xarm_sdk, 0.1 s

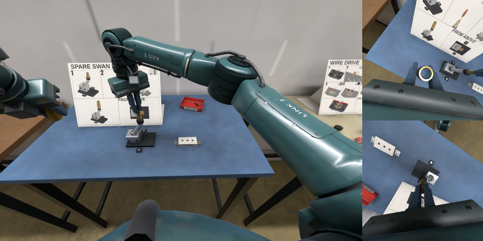R 530 54 178, 0 0 -100, -51 86 0, 9. L 480 266 229, 54 5 -84, 9 -100 0, 26. Base. Head -13 41. Camera 112 -18 453, 74 -17 -65, -22 -98 0
right.set_servo_cartesian([529.9, 54.1, 178.1, -179.9, -0.1, -149.6])
right.set_gripper_position(66)
left.set_servo_cartesian([480.3, 265.5, 229.3, -180.0, -32.6, 5.0])
left.set_gripper_position(201)
base.move(0.0, 0.0, 0.0)
head.move(-12.6, 40.5)

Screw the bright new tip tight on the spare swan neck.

right.set_servo_cartesian([529.7, 53.2, 178.1, -179.9, -0.1, -177.1])
right.set_gripper_position(0)
left.set_servo_cartesian([480.2, 265.4, 229.7, -180.0, -32.6, 5.0])
left.set_gripper_position(0)
head.move(-12.5, 40.4)
